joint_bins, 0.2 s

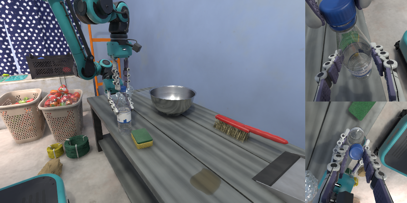R joints -24 53 143 0 90 98, 562 63 227, -1 0 -100, -96 -28 1, 30. L joints 10 82 165 55 98 -95, 561 65 118, 0 -82 -57, -100 -1 1, 56. Torso joints 16. Camera 326 -536 398, 50 78 -36, 84 -54 0

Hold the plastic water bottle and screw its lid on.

128 128 128 128 128 128 1 128 128 126 128 130 127 111 128
